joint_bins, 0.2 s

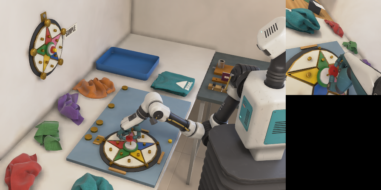R joints 11 6 116 6 -88 0, 472 -248 878, 0 0 -100, 100 5 0, 17, tips 17 24 106, 17 69 108, 6 45 63, -10 42 56, -22 42 50. Torso joints 352. Base. Camera 621 958 1938, -14 -82 -55, -99 13 5

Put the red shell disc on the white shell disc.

123 128 129 128 132 128 6 128 128 128 128 128 128 128 128 128 128 128 128 128 128 128 128 128 128 128
